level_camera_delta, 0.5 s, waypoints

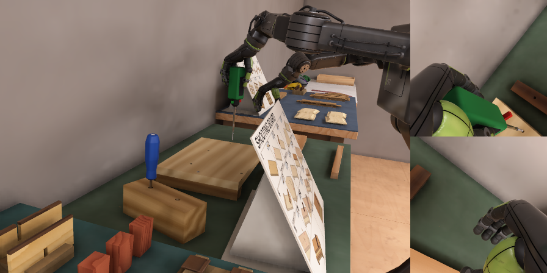R 261 263 1438, 0 100 1, -92 0 40, 47, tips 15 15 124, 21 78 125, 4 78 125, -12 78 122, -28 80 109. L 121 145 1248, 1 100 0, 74 -1 -67, 35, tips 14 -21 124, 18 -71 125, 4 -71 125, -13 -71 122, -28 -66 109. Base. Camera 408, 2 26 97, 100 -7 0

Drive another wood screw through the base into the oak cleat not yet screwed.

R500500500500500500501t500500500i500500500m500500500r500500500l500500500 L496510498500500500485t503452477i502529489m501516494r501509498l500500500 B500500500
